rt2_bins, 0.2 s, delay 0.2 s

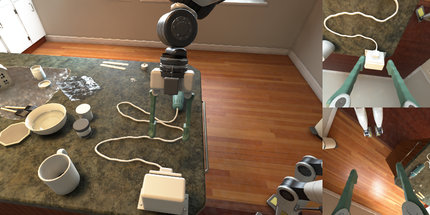R 354 7 410, 0 0 -100, 0 100 0, 124. L 416 659 166, -29 28 -91, -72 -70 1, 70. Camera 185 864 556, 57 -44 -70, -61 -79 0

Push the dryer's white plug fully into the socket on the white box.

0 128 128 128 128 128 128 0 128 128 128 128 128 128 111
